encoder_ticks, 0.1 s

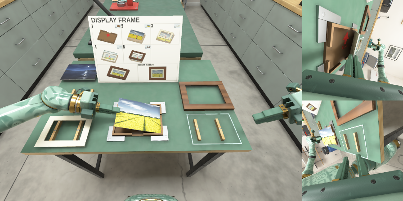R joints 85 88 -98 100 -62 81 -32, 372 -361 107, -1 78 -62, 1 -62 -78, 22. L joints 50 59 -67 103 -57 53 -11, 426 132 73, 1 -94 -35, 1 -35 94, 2. Torso joints 330. Base. Head 0 52. Camera 145 0 499, 61 0 -79, 0 -100 0
3015,3051,931,3183,1344,2971,1678,22,2620,2718,1284,3221,1396,2649,1917,2,330,0,0,2048,2048,2640

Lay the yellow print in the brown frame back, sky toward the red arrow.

3015,3051,931,3182,1344,2972,1677,22,2607,2711,1291,3206,1410,2656,1892,0,330,0,0,2048,2049,2639
